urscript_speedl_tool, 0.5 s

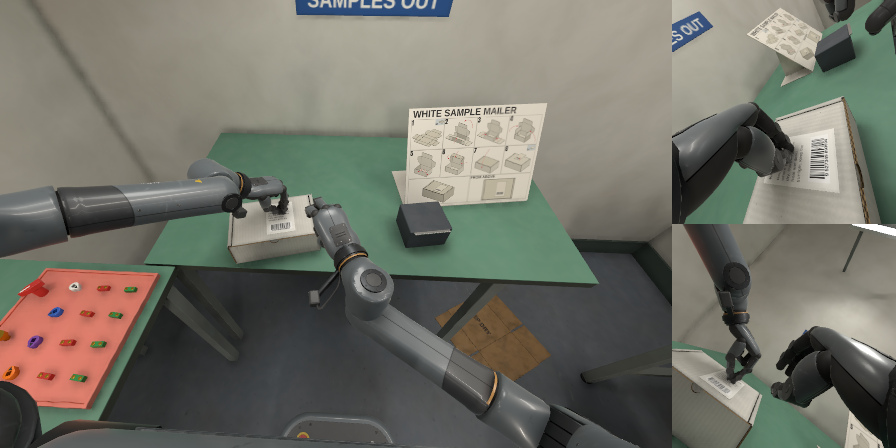R -46 462 397, -32 63 71, -24 -78 58, 20, tips 17 28 124, 25 65 124, 6 65 124, -13 40 67. L -157 550 514, 11 99 10, -74 15 -65, 0, tips 16 -43 121, 24 -52 125, 6 -50 124, -14 -43 56. Base. Head 3 50. Camera 647, 0 76 64, 100 0 0

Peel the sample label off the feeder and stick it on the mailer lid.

speedl(in_tool([0.000, 0.000, 0.000, 0.00, 0.00, 0.00]), a=5) # right
rq_move(202) # right
set_thumb([0.000, 0.000, 0.000]) # right
set_index([0.000, 0.000, 0.000]) # right
set_middle([0.000, 0.000, 0.000]) # right
set_ring([0.000, 0.000, 0.000]) # right
speedl(in_tool([0.017, 0.009, 0.001, 0.00, 0.00, 0.01]), a=5) # left
rq_move(255) # left
set_thumb([0.002, -0.003, -0.001]) # left
set_index([-0.002, 0.002, -0.002]) # left
set_middle([0.000, 0.003, -0.002]) # left
set_ring([0.000, -0.001, 0.002]) # left
set_base([0.000, 0.000, 0.000])
set_head([0.00, 0.00])
